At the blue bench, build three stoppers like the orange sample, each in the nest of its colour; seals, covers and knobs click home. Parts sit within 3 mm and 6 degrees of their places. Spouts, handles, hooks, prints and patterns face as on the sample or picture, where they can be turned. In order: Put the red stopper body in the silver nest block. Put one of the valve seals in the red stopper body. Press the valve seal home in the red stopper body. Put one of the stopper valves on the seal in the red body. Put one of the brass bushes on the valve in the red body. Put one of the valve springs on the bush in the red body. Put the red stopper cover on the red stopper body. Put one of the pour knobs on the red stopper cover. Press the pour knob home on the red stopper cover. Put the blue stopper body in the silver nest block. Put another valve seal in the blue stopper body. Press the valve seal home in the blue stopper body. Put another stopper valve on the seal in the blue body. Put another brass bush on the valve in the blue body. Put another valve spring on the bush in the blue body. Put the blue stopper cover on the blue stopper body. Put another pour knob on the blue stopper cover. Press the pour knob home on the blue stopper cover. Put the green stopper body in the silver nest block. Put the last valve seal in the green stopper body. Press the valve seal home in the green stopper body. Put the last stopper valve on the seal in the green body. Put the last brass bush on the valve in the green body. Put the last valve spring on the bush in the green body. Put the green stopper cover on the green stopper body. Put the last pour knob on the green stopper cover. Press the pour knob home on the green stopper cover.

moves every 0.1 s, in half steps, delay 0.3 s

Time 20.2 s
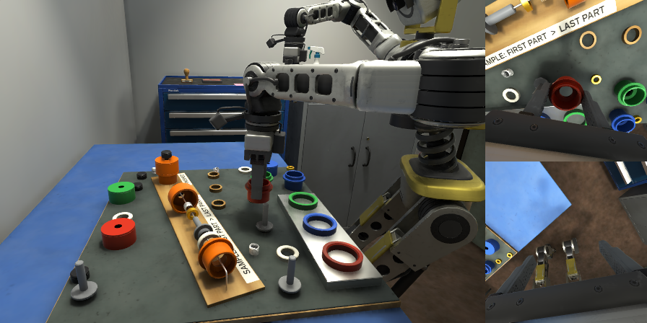C520 R542533526500600500531500595110e599466569 L511564392500600500518500598055e564509342

L564500421e597534478
L566518419e604538485
L564528418e610534493
L564536421
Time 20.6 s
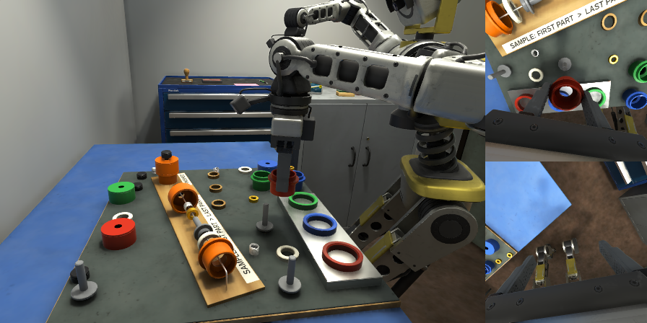C520 R542533526500600500531500595110e599466569 L522558380500600500518500598055e576511337

L559538427
L548536439
L533530457
L518518477
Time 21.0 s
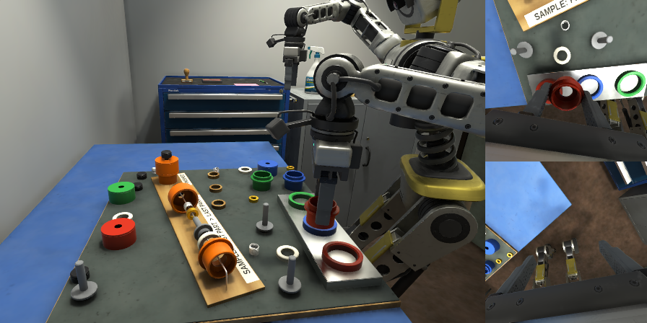C520 R542533526500600500531500595110e599466569 L537565361500600500518500598055e605519336

hold
hold
hold
hold
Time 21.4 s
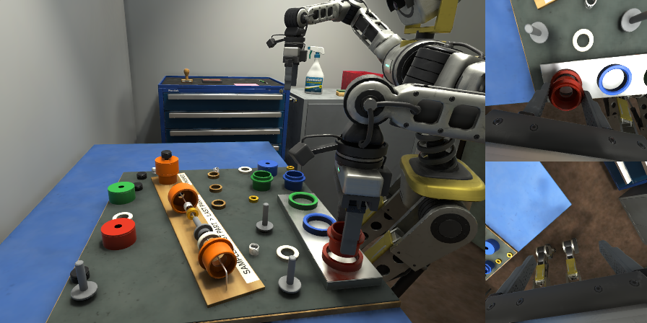C520 R542533526500600500531500595110e599466569 L542570355500600500518500598055e612520338

L500504500
L500510503
L501514502e501510502
L500514500e503506500
L499514498e503506500
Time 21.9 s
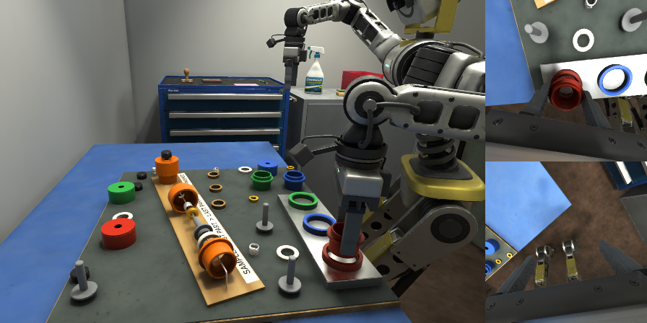C520 R542533526500600500531500595110e599466569 L542570355500600500518500598055e612520338

L500512500
L500510500
L500506500
hold
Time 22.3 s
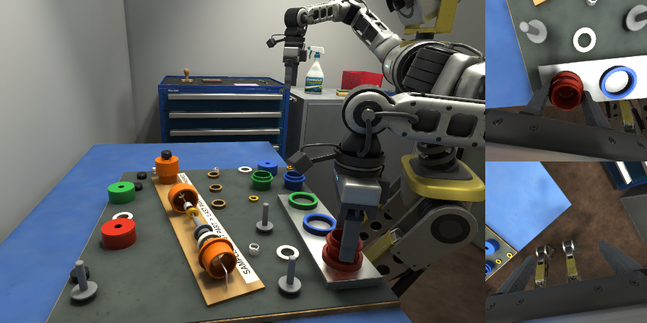C520 R542533526500600500531500595110e599466569 L542573355500600500518500598055e612521338

hold
L500500500500500500511
hold
hold
hold
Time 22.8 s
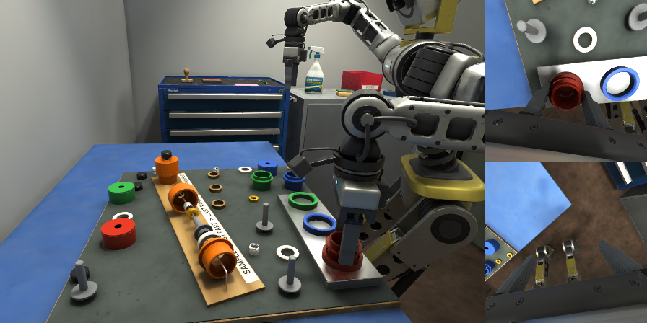C520 R542533526500600500531500595110e599466569 L542574355500600500518500598055e612521338

L498496501
L492474503
L482454505
L465460513
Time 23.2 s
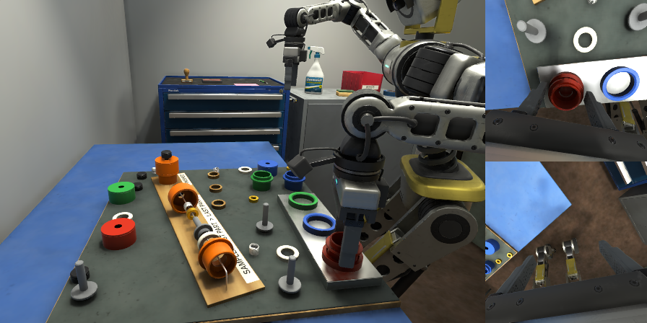C520 R542533526500600500531500595110e599466569 L542574355500600500518500598066e612521338

L449482519500500500485
L436514521
L430542522e423490495
L439554518
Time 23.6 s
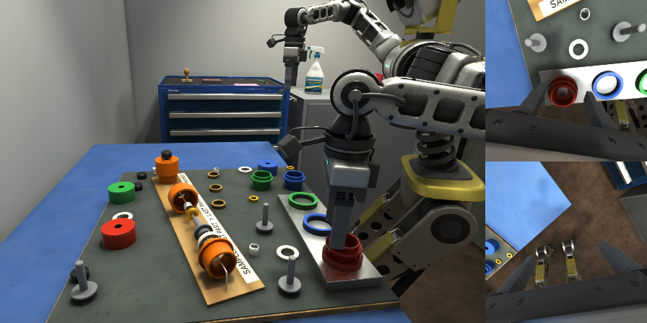C520 R542533526500600500531500595110e599466569 L535567357500600500518500598066e603519336

L456552514
L479532508
L492512503
hold
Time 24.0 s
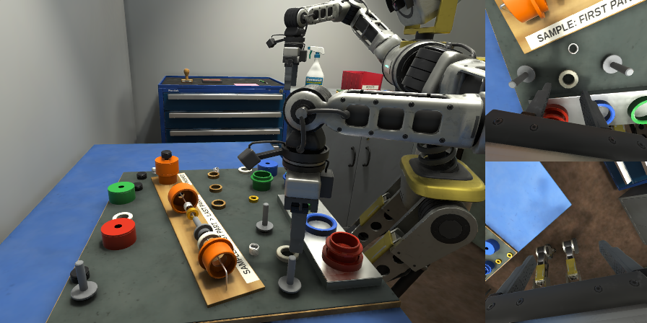C520 R542533526500600500531500595110e599466569 L522577361501600500518500598051e589516336

hold
L500508500
L500516500501500502497
L500518500
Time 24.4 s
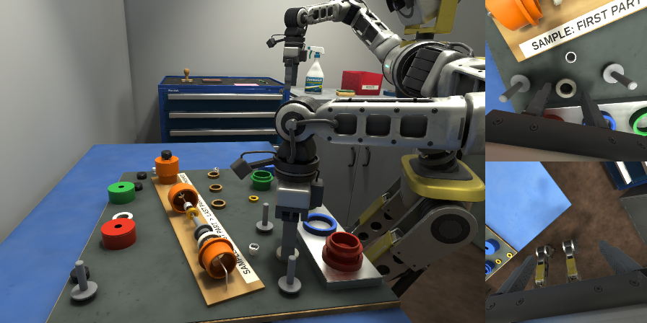C520 R542533526500600500531500595110e599466569 L521578361500600500518500598051e588516336

L499514498500500500500
L500508500500500500497
L500502500
hold
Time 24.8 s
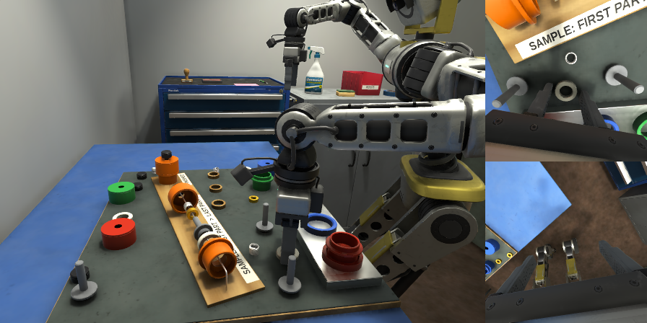C520 R542533526500600500531500595110e599466569 L521582361500600500518500598048e588515336

L500500500500500500497
hold
L500500500500500500497
hold
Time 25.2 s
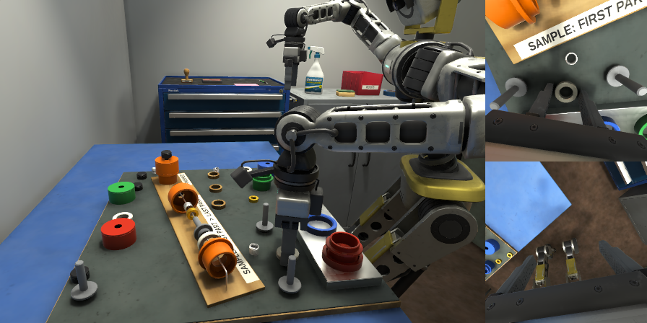C520 R542533526500600500531500595110e599466569 L521582361500600500518500598042e588515336

L500500500500500500497
hold
hold
L500500500500500500497
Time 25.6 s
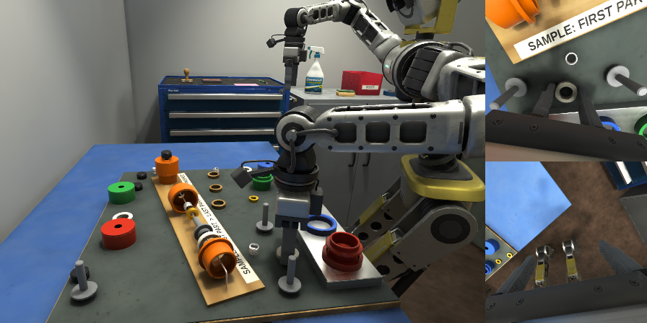C520 R542533526500600500531500595110e599466569 L521582361500600500518500598037e588515336

hold
hold
L500500500500500500497
L500496500
L500478500
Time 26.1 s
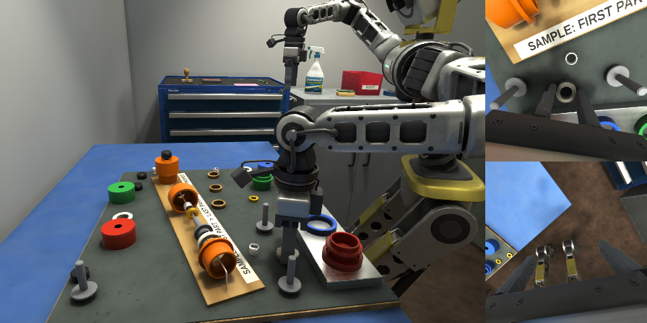C520 R542533526500600500531500595110e599466569 L521582362500600500518500598034e588515336

L502456499500500500497
L509440496
L523436494e524512500
L536442489e539514500
L550454484499500498497e547516501
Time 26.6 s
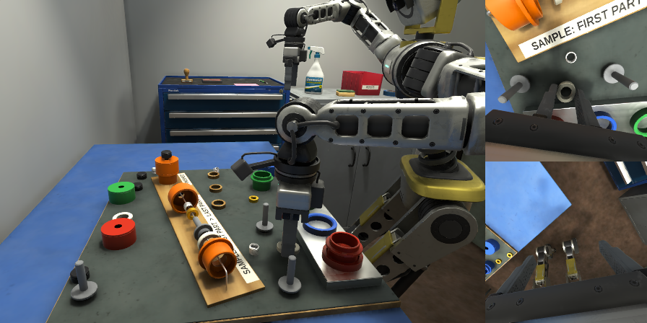C520 R542533526500600500531500595110e599466569 L521575361500600500517500598031e590516335

L563474478499500498496e564516504
L569494476500500500508e573520510
L559510480500500500508
L542518487
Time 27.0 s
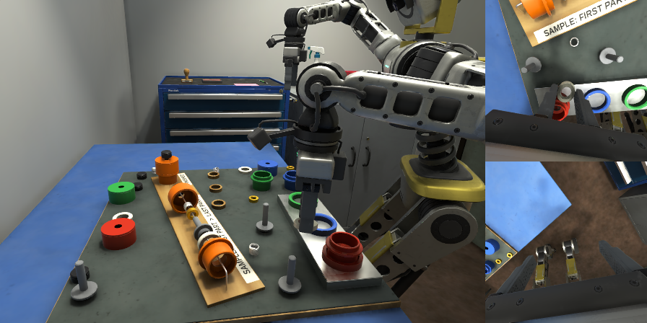C520 R542533526500600500531500595110e599466569 L528565359500600500518500598030e596518336

L523514494
L508506497
hold
hold
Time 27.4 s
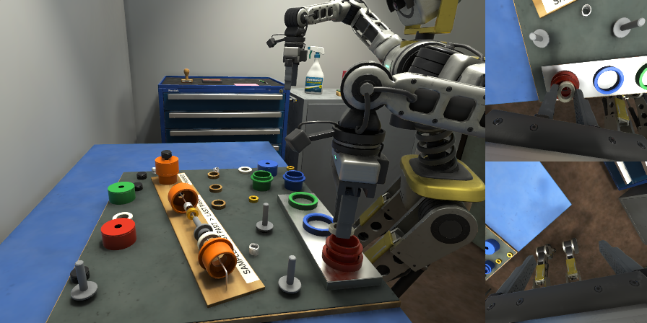C520 R542533526500600500531500595110e599466569 L541566355499600500518500598028e610521338

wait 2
L500506500
L500510500
L500512500
L500510500
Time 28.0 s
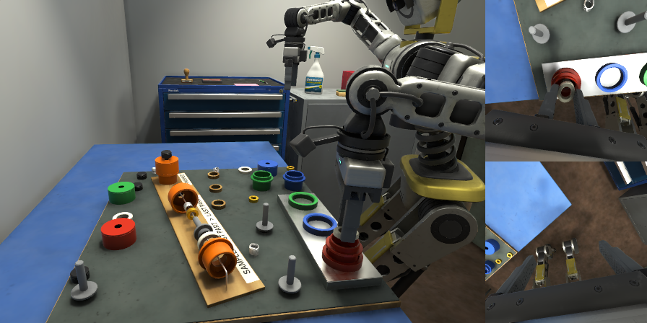C520 R542533526500600500531500595110e599466569 L542567355500600500518500598028e612521338

hold
L500502500
L500500500500500500508
L500500500500500500508
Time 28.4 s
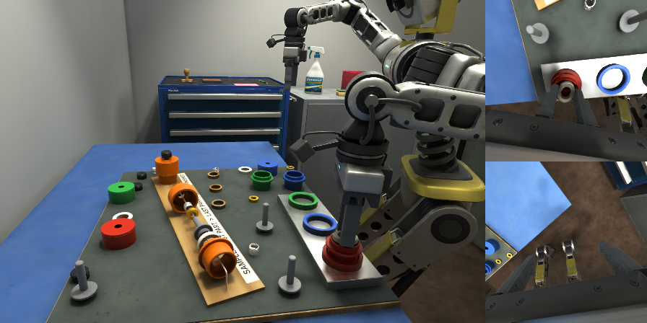C520 R542533526500600500531500595110e599466569 L542569355500600500518500598028e612521338

L500500500500500500508
L500500500500500500508
L500500500500500500508
L500500500500500500508
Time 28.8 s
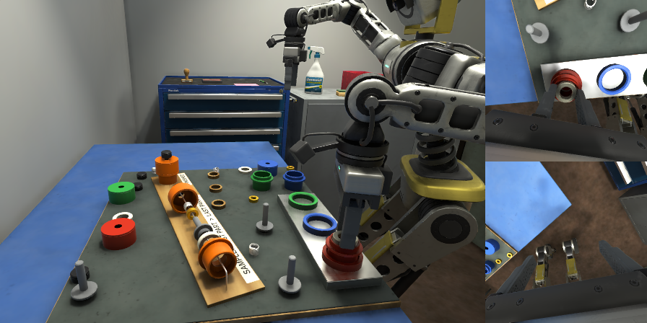C520 R542533526500600500531500595110e599466569 L542569355500600500518500598034e612521338

hold
L500500500500500500508
L500500500500500500510
L500500500500500500505
hold
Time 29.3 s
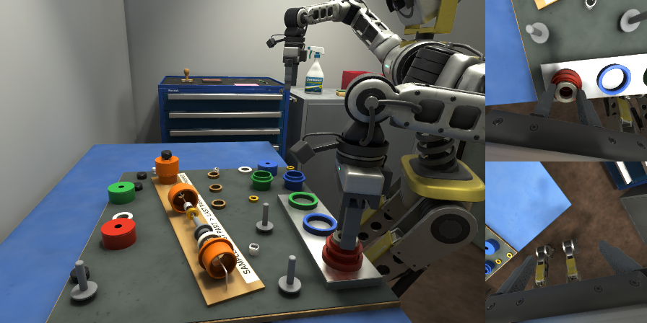C520 R542533526500600500531500595110e599466569 L542569355500600500518500598037e612521338

hold
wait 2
L500500500500500500467
hold
hold
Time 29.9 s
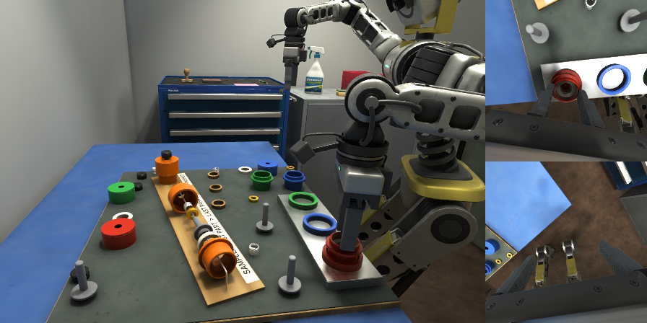C520 R542533526500600500531500595110e599466569 L542569355500600500518500598042e612521338

hold
L500504500
L500514500
L500522500
L500526500e501506502
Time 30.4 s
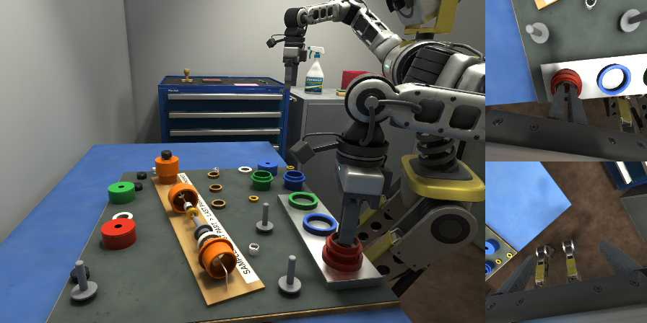C520 R542533526500600500531500595110e599466569 L542569355500600500518500598008e612521338

L500526500e501508502
L500532500
L500536500
L502536499
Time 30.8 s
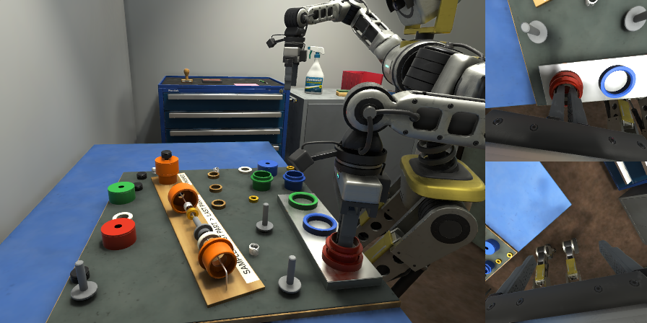C520 R542533526500600500531500595110e599466569 L542572355499600499518501598008e612522338

hold
hold
hold
L502514499
L499490498
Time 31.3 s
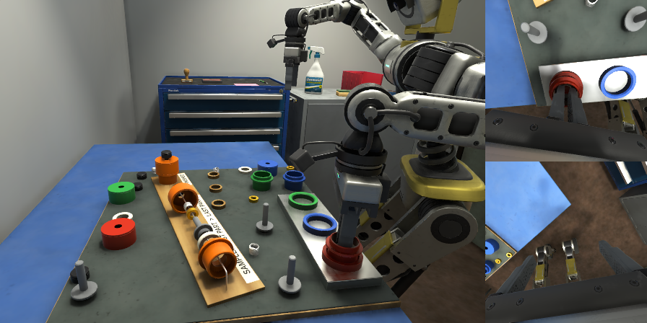C520 R543533526500600500531500595110e599466569 L542572355499600499518501598008e612522338

L500468500
L497452500
L479454498501498502500
L454464491502496506500e464480491
L426474486502496510500e444480490
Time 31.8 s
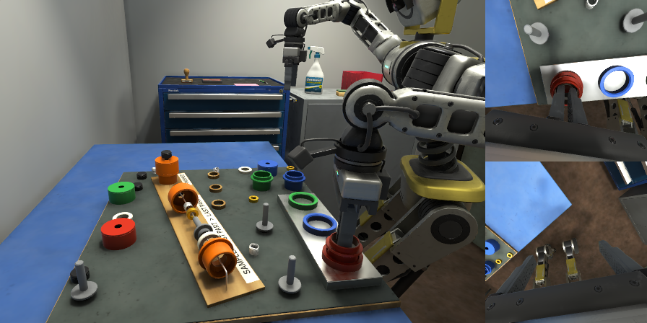C520 R542533526500600500531500595110e599467569 L542568355500600500518500598008e611521338

L405482484502494513516
L390488482500492514500
L386494480502490516500
L385496479502490516500
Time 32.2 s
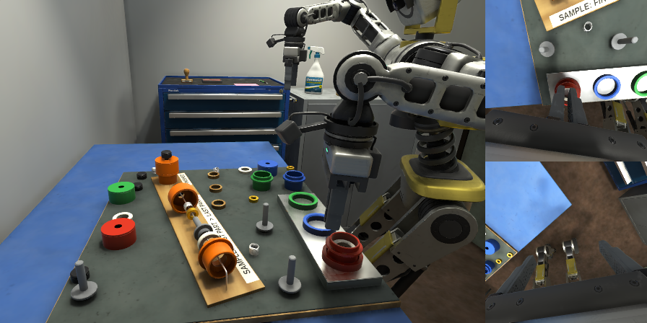C520 R542533526500600500531500595110e599466569 L530561352495600501515499599008e600517336

L385500479502490516500
L383502480500490517500
L383506480500490517500
L383508477500492517500
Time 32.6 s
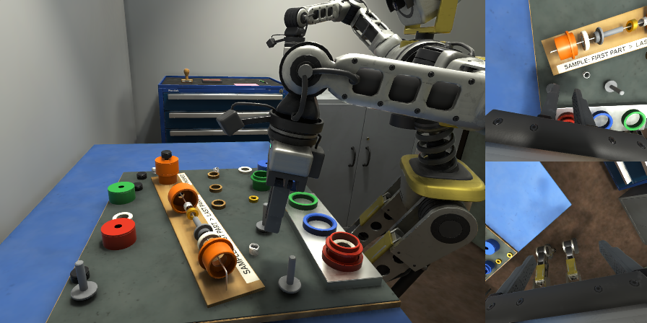C520 R542533526500600500531500595110e599466569 L506559348484599502508499600024e583513336

L383510477500492517500
L383510477498490518500
L385512479498490518500
L389512478499492516500e413492557
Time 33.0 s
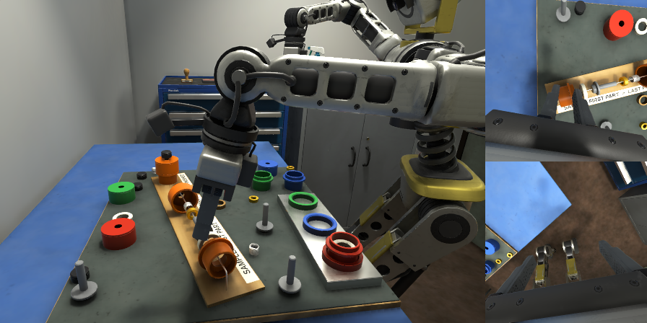C520 R542533526500600500531500595110e599466569 L481560343473596501501499600024e566509341

L396512478499492516500e411498565
L414510482498492514500e426504565
L439510487497494510500
R500498500 L467506491499498506500
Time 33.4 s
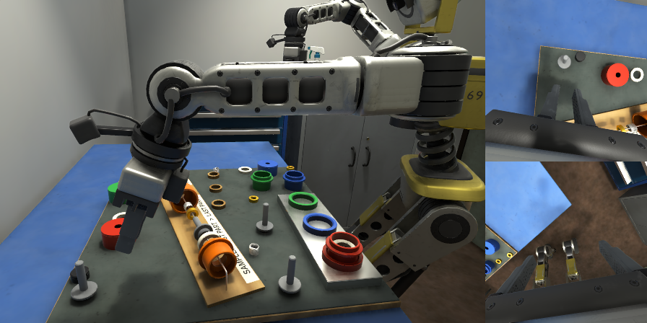C520 R542533526500600500531500595110e599466569 L457563339462592499495499600024e547508352

hold
hold
hold
L500514500
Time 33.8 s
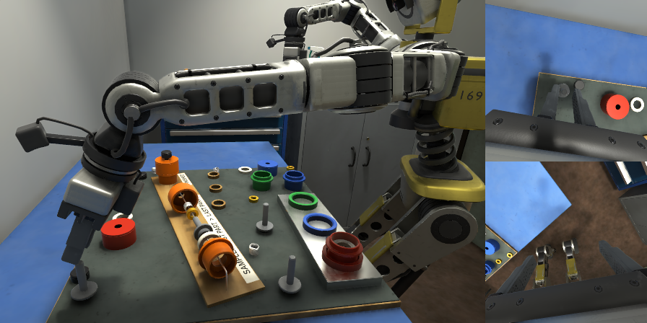C520 R542533526500600500531500595110e599466569 L446565337457590497492500600024e538509361

L502528499
L502534499
L500532500500500500493
L498524501
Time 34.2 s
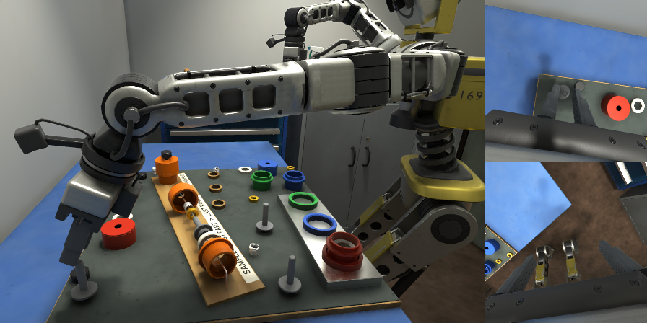C520 R542533526500600500531500595110e599466569 L446566336457590497492500600024e538511361

L500514500
hold
L500502500
L500500500500500500483
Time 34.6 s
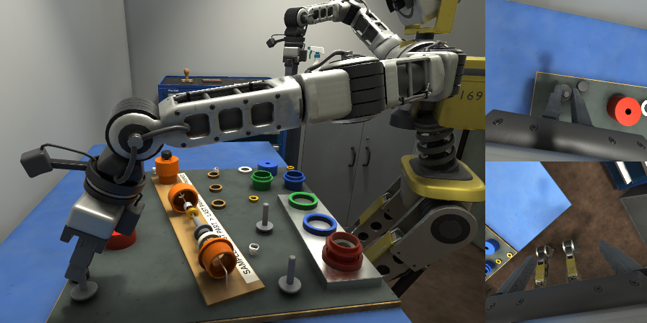C520 R542533526500600500531500595110e599466569 L446572336457590497492500600017e537513362

hold
hold
L500500500
hold
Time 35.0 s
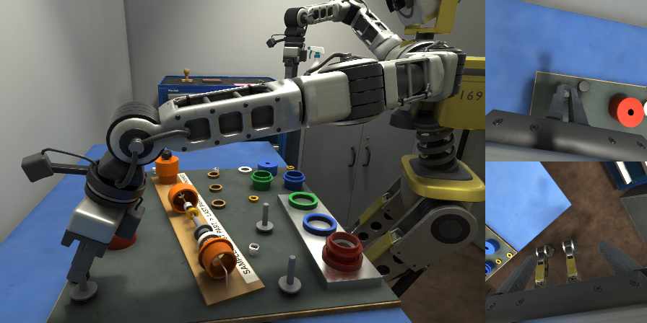C520 R542533526500600500531500595110e599466569 L446573336457590497492500600009e537513362

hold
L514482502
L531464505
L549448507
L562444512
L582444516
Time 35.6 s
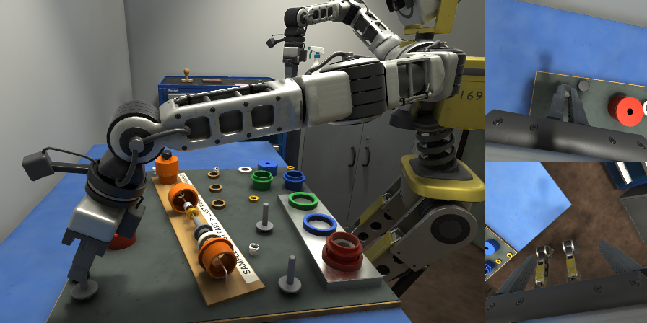C520 R542533526500600500531500595110e599466569 L448570337457590496492500600009e543510356

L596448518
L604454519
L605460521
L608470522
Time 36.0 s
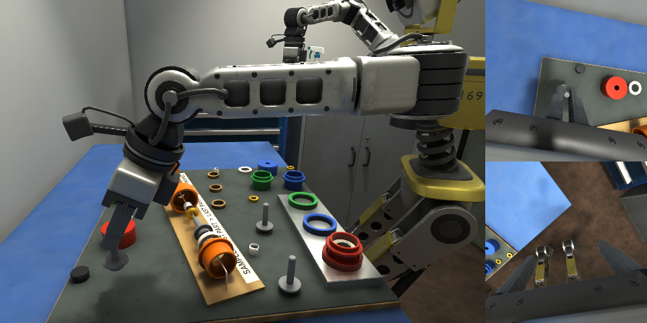C520 R542533526500600500531500595110e599466569 L460560339456590496492500600010e556508346

L608478522e594532480
L608490522e594536488
L607500520e594534495
L609508519e599528501
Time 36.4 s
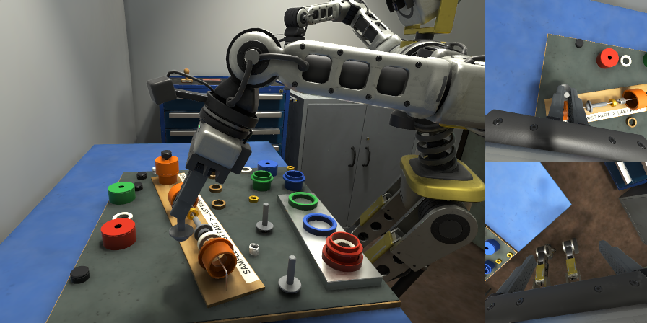C520 R542533526500600500531500595110e599466569 L485551344456590496492500600009e583514336

L609514519e602528509
L610520520e606530518
L607522520e607530527
L604522519e604528537
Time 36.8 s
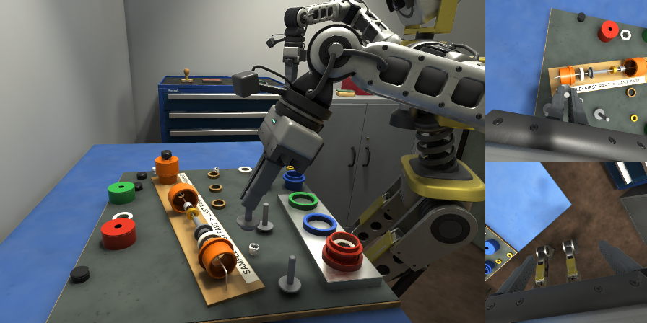C520 R542533526500600500531500595110e599466569 L508551348456590496492500600009e604520336

L596522518e599524543
L579520515e582516543
L556516510e559510535
L528510505
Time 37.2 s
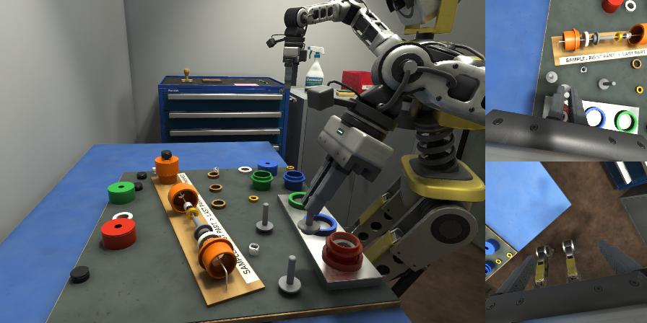C520 R542533526500600500531500595110e599466569 L528555352456590496492500600009e621525342

L508504501500500500500
hold
hold
L502510499e509470499
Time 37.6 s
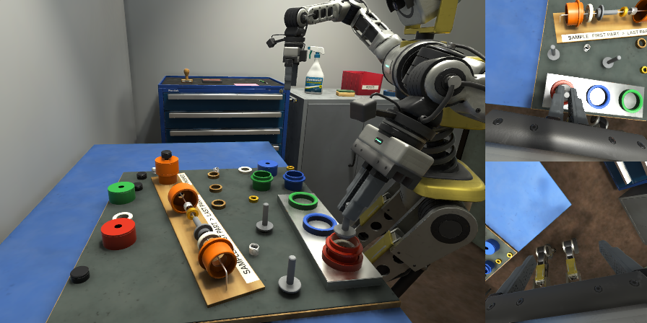C520 R542533526500600500531500595110e599466569 L541558355456590497492500600009e634528349

L502520499e515440497
L502524499e513446498
L502522499e506472501
L500520500e503486500
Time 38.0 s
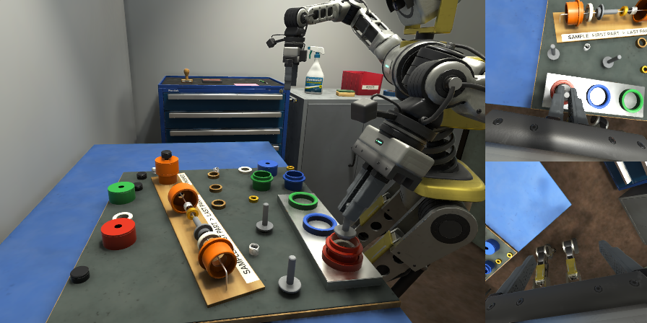C520 R542533526500600500531500595110e599466569 L541559355456590496492500600009e635526349

L501518502
L500518500
L500520500
L500520500
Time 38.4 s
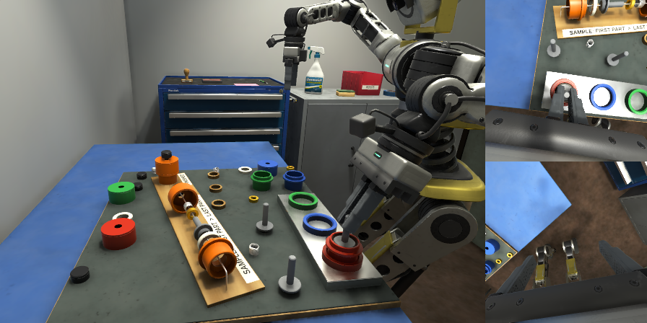C520 R542533526500600500531500595110e599466569 L541564355456590496492500600009e637518349

hold
hold
hold
L499512498
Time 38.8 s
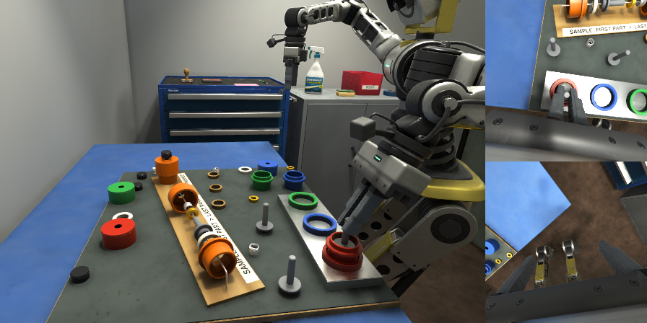C520 R542533526500600500531500595110e599466569 L541564355455589496492500600009e637517349

L500504500500500497514
L500502500
hold
hold
L500496500
